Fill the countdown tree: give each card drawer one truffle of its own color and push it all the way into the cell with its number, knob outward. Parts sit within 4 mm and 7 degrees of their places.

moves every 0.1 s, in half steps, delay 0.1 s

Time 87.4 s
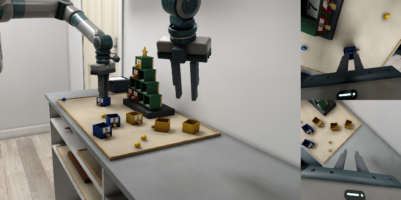C515 R529545445516593534591500458034e472420385 L448586576500600500451500413019e388480622

L498500499
hold
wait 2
L497486500
L497474500
L497458500
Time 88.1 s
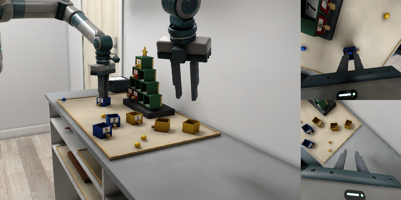C515 R529545445516593534591500458034e472420385 L448586575500600500451500413019e388480622

L497452500
L495456496498490496500
L492466491496476492500
L487480480493448482500e468494516
L482490471492422474500e460514520
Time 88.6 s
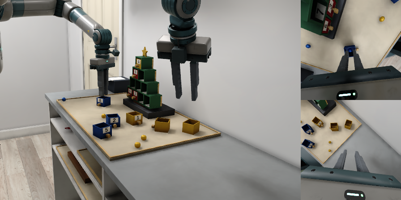C515 R529545445516593534591500458034e472420385 L448578575502600499454500411019e385476623

L476498465493404470500e450556527
Re505502504 L474500461495398466500e448604526
L474502461499394464510e465636514
L478500463506394462500e495630496
L478500466510392463500e534610475
